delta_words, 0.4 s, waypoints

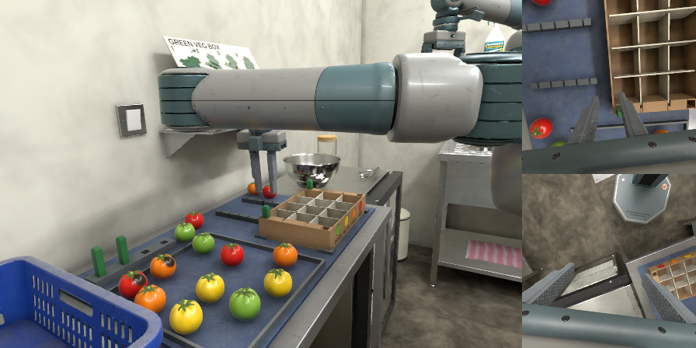R 548 25 1044, 0 100 0, -89 0 -45, 128. L 1 271 905, 4 100 8, 88 0 -48, 36. Base. Camera 405, -1 24 97, 100 5 0

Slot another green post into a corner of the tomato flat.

R right 0 tipaway 0 L left 126 down 4 near 108 tipnear 3 tipleft 2 B500500500
